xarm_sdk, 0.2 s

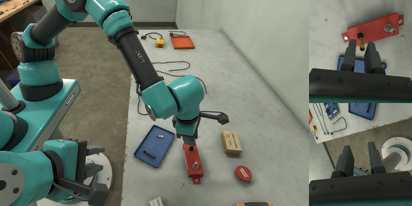R 476 -281 211, 34 63 -70, 2 -75 -66, 30. L 721 -117 87, 24 -8 -97, -31 -95 0, 19. Camera 623 -451 565, -6 71 -70, 100 10 2
right.set_servo_cartesian([475.7, -281.0, 211.1, -136.4, -15.5, -12.9])
right.set_gripper_position(267)
left.set_servo_cartesian([721.3, -117.0, 86.6, 180.0, -14.9, -18.3])
left.set_gripper_position(175)

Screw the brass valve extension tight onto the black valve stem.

left.set_servo_cartesian([720.8, -121.2, 86.6, 180.0, -14.9, 1.2])
